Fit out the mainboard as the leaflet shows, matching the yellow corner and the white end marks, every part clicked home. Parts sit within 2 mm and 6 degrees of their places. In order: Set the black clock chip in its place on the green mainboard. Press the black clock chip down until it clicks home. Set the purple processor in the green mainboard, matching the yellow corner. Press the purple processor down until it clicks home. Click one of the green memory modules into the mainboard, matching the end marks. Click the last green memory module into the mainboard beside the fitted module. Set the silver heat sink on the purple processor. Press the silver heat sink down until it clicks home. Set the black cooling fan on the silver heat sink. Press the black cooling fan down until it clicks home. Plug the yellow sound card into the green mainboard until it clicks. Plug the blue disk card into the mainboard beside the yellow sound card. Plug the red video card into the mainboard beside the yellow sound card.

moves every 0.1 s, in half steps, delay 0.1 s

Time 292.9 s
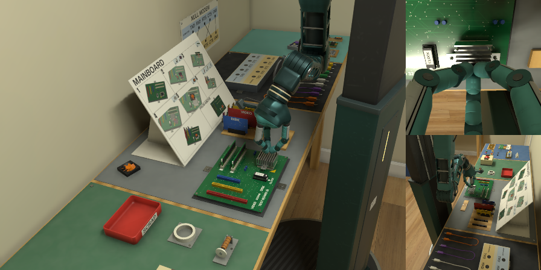C532 R536665486497600502583501556000t500492653i507504653m493504653e583626549

R498520501t500522486i473484478m528484478
R500520502t500515492i481489487m519489487
R498518501t500508496i490494494m510494494
R500518502t500511494i486492491m514492491
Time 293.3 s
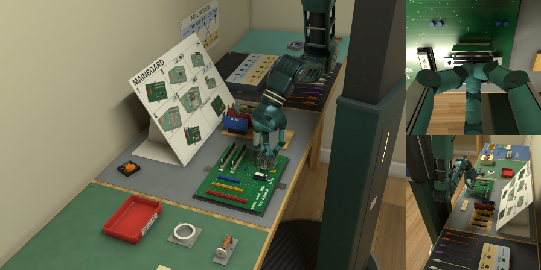C532 R536668486500600501583499556000t500494652i506503652m494503652e585626549

R500524500t500526482i469482471m532481471
R498528500t500539467i457475447m544475447
R498532500t500540464i456474443m545474443
R500530500i456475445
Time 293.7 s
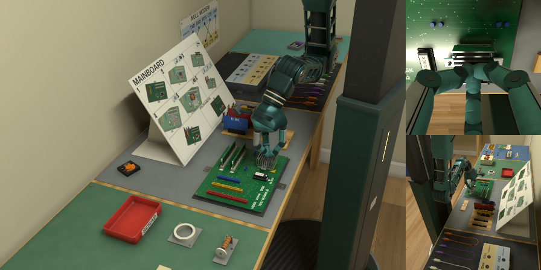C532 R535668486499600500583501556000t500495651i505503651m495503652e585626549

R497500497500500500500t500538466
Rm544475444
R497502497
hold
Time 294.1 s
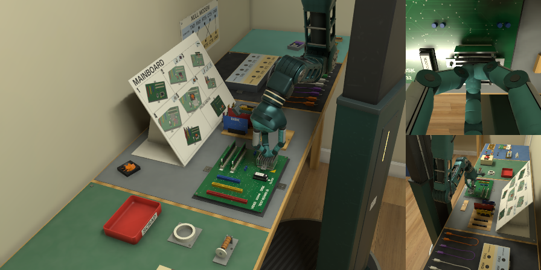C532 R535668485499600500583501556000t500495651i505503651m495503651e585626549

hold
R500500500
R492486498t500532473i462478456m539478455
R481474493500504500500t500506492i485492485m515491484
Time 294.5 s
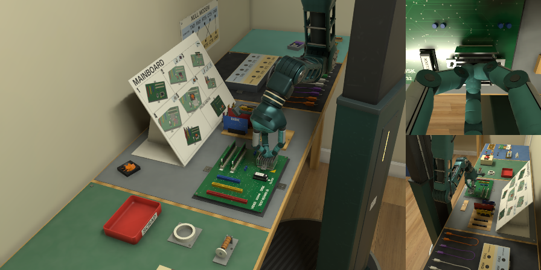C532 R535668485499600500583501556000t500495651i505503651m495503651e585626549

R455472481500508500500t500473501i521512500m480511500
R432478474500512498500t500469502i532518502m468518502
R413484467500516500500t500467504m470518504
R408488464500520500500m480512502
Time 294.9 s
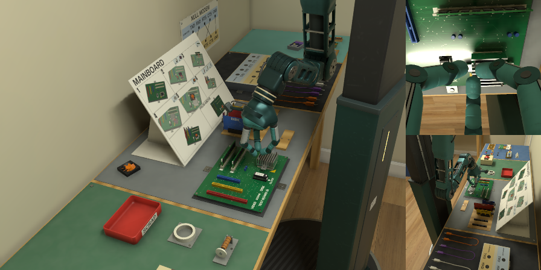C532 R527664482500600500586500552026t500476651i517510650m483510651e581629539

R406492463502522500500t500492500
R407496466502522500500
R407504466500522502500
R407510466500524502500
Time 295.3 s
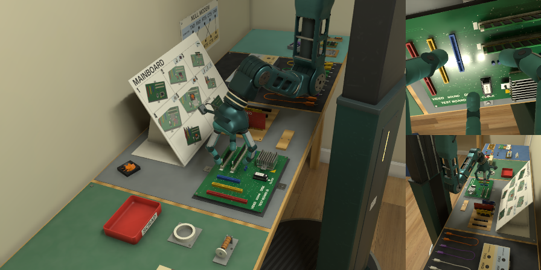C532 R507662475500600500592500538067t500458653i537521653m464521653e567631523

R407516468500526500500
R408518472500526500500
R405518484500526502500
R402514495500526502500
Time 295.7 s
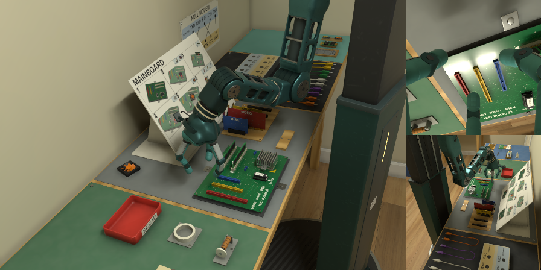C532 R488665469501600500598499521068t500458653i537521653m463521653e553629512

R403510510500526502500
R404506523500526502500
R408504534500526502500
R408500540500524502500
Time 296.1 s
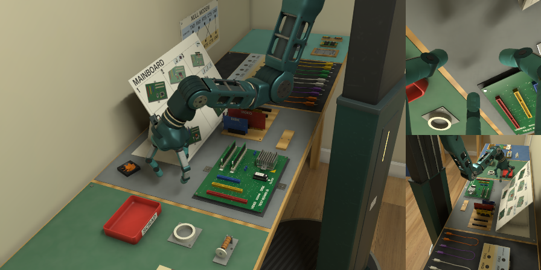C532 R468667470501600500600499503068t500458653i537521653m463521653e539624505

R411500545501524502500
R412498549501522502500
R417500554500520500500
R422500560500520500500
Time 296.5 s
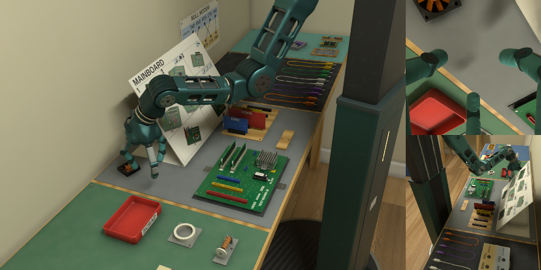C532 R447667481500600500599500484068t500458653i537521653m463521653e523615505

R432502560500516502500
R446506555500512502500
R467516535500508502500
R486522515
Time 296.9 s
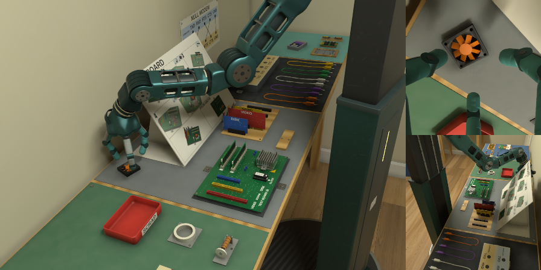C532 R435668491501600500597499474068t500458653i537521653m463521653e515610507

R499518504502502500500
hold
R500500498
hold
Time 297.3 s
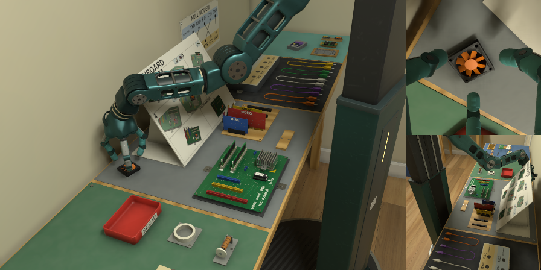C532 R433671494500600501596500472068t500458653i537521653m463521653e513609507

R500502500
R500510498
R499520498498498501500
R499526498
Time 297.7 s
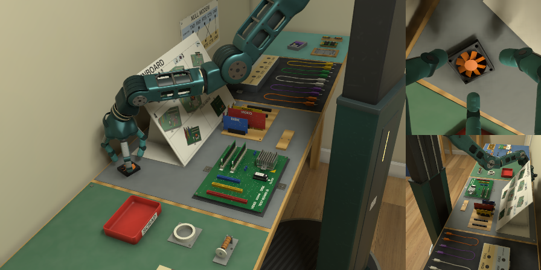C532 R433673493500600500596500472068t500458653i537521653m463521653e513608507

R500528498
R500522498
R498516500
hold
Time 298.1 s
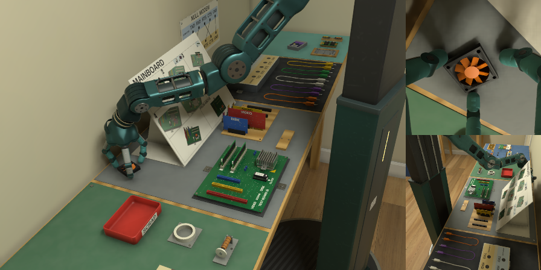C532 R433678493500600500596500473068t500458653i537521653m463521653e513608507

hold
hold
Rt500506500i495497500m505497500
Rt500511500i490494500m510494500
Rt500512500i489494500m511494500
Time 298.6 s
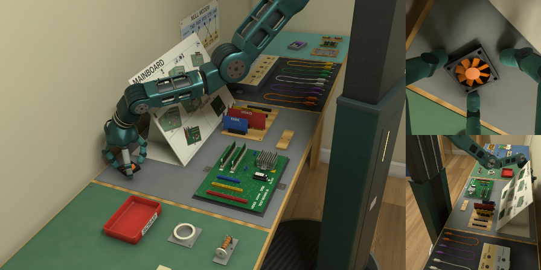C532 R433678493500600500596500473067t500459653i537521653m464521653e512607507

Rt500507500i489494500m506496500
Rt500504498i497498498m506496497
Rt500509496i493496496m513492495
Rt500514495i488493494m519489493
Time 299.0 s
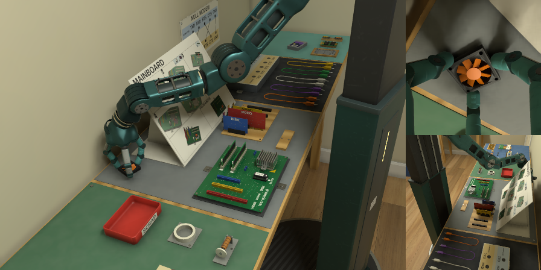C532 R433678493500600499596500473053t500465653i528516653m468519653e512608507

hold
Ri490494496
Rm517490494
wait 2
R504488499
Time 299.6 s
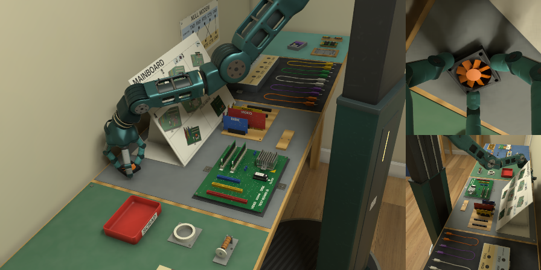C532 R433678493500600499596500473051t500466652i527515651m469518652e512608507

R510474492500498500500
R533462467500496500500
R561460442500494500500
R584458423500492500500i490495497m517489494
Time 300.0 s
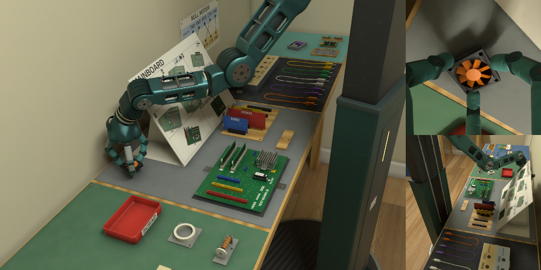C532 R437673489500600499597500474051t500466652i527515651m469518652e516611507

R596458418500490500500
R606462424500488500500i490495497m517489494
R615468439500488498500i490495497m517489494
R625476466500486498500i490495497m517489494
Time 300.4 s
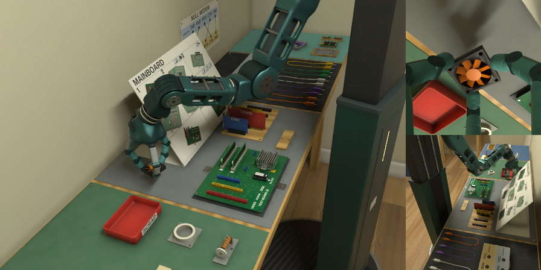C532 R458665473499600499598501482051t500466652i527515651m469518652e530619503

R633484493500486498500i490495497m517488494
R636492518500486498500i490495497m517488494
R634498532499486498500i490495497m517488494
R633502538499486498500i490495497m517488494
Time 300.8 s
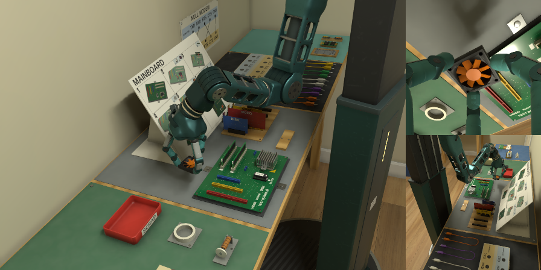C532 R485662472499600499600501491051t500466652i527515651m469518652e548627508

R632502540500486498500i490495497m517488494
R633502538500488498500i490495497m517488494
R633502538500488498500i490495497m517488494
R631502537500490498500i490495497m517488494
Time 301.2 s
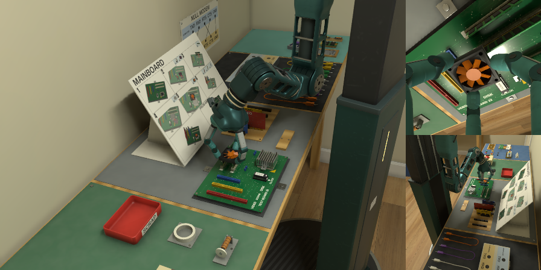C532 R512662479499600499600501500051t500466652i527515651m469518652e568631523

R621504535500490498500i490495496m517488493
R589514525i490496496m517488493
R552524514500496498500i490496496m517488493
R521520505i490496497m517488494
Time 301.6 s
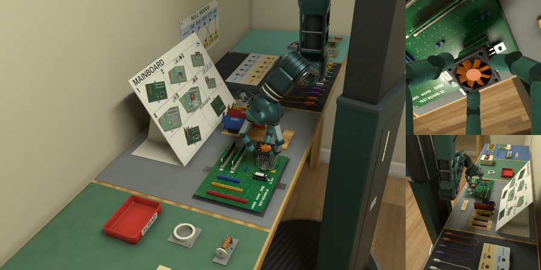C532 R534663486499600499600501506051t500466652i527515651m469518652e577629542

R506510501i491496497m516488493
Ri491496497m516488493
Ri490496497m516487493
Rt500514495i490496497m516487493
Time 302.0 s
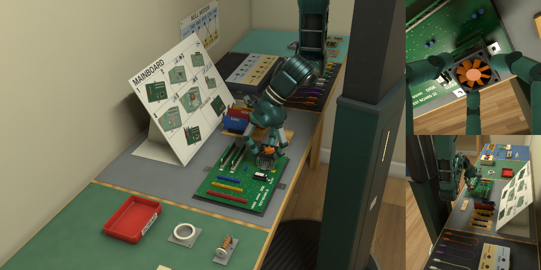C532 R535665486500600499600500507051t500466652i527515651m469518652e578628546

R500502500498500501500i490496497m516487493
R500506500495500503500i491496497m516487494
R500510502i491496497m516487494
R500510500i491496497m516487494
